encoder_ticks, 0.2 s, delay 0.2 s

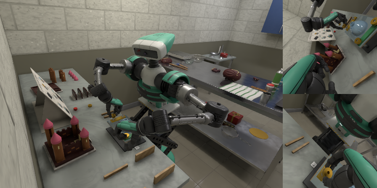R joints 111 0 -99 70 134 -106 -121, 398 65 112, 2 0 -100, -97 -23 -2, 22, tips 15 27 124, 24 63 125, 6 64 126, -10 42 56, -22 41 51. L joints 101 82 -78 88 133 -74 -87, 519 366 187, 39 -13 -91, -4 99 -16, 16, tips 17 -26 107, 17 -69 108, 6 -44 74, -10 -40 66, -21 -39 60. Torso joints 206. Base. Camera 770 787 658, -55 -70 -45, -80 59 7
3317,2046,924,2842,3572,839,666,22,15,27,124,24,63,125,6,64,126,-10,42,56,-22,41,51,3202,2976,1156,3055,3556,1201,1053,16,17,-26,107,17,-69,108,6,-44,74,-10,-40,66,-21,-39,60,206,0,0,2048

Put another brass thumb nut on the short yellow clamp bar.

3298,2045,918,2842,3557,850,661,7,16,43,120,23,56,123,6,56,123,-10,42,56,-21,41,51,3202,2976,1156,3055,3556,1201,1053,16,17,-25,107,17,-69,108,6,-44,74,-10,-40,66,-21,-39,59,206,0,0,2048
